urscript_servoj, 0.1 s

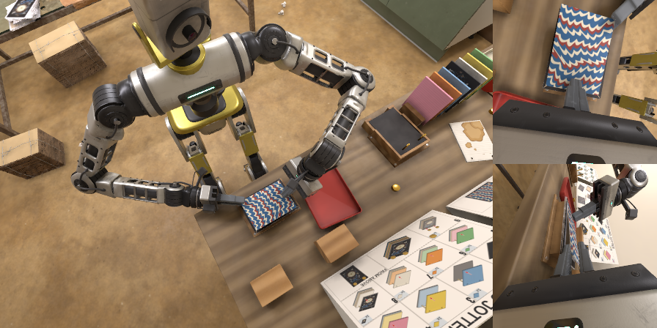R joints 7 49 -48 125 -106 7 -133, 354 -20 54, 48 87 -11, -1 14 99, 14. L joints 48 52 -54 118 82 -75 151, 390 120 50, 5 -50 -87, -99 -10 0, 0. Torso joints 371. Base. Camera 551 -19 806, -38 8 -92, 40 91 -8
servoj([0.1153, 0.8486, -0.8442, 2.1831, -1.8442, 0.1265, -2.3290]) # right
rq_move(223) # right
servoj([0.8304, 0.9028, -0.9391, 2.0516, 1.4381, -1.3132, 2.6303]) # left
rq_move(255) # left
set_torso([0.371])
set_base([0.000, 0.000, 0.0000])

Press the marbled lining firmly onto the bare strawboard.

servoj([0.1276, 0.8702, -0.8629, 2.1871, -1.8205, 0.1061, -2.3417]) # right
servoj([0.8300, 0.9020, -0.9402, 2.0509, 1.4368, -1.3131, 2.6303]) # left
